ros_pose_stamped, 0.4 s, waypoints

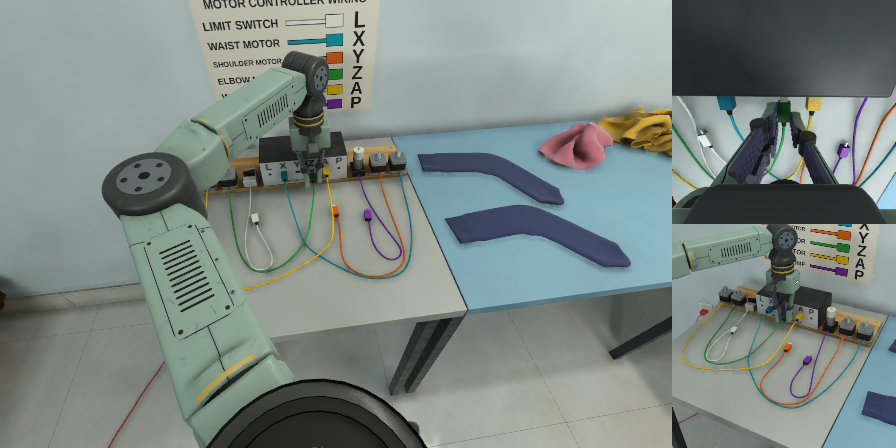R 843 -42 66, 0 0 -100, 0 -100 0, 15. Camera 233 -11 582, 65 -9 -75, -14 -99 0
pose: {position: {x: 0.8433, y: -0.0424, z: 0.0656}, orientation: {x: 1.000, y: 0.002, z: -0.002, w: 0.001}}
gripper: {position: 0.0149}

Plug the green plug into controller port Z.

pose: {position: {x: 0.8519, y: -0.0423, z: 0.0648}, orientation: {x: 1.000, y: 0.002, z: -0.002, w: 0.001}}
gripper: {position: 0.0000}
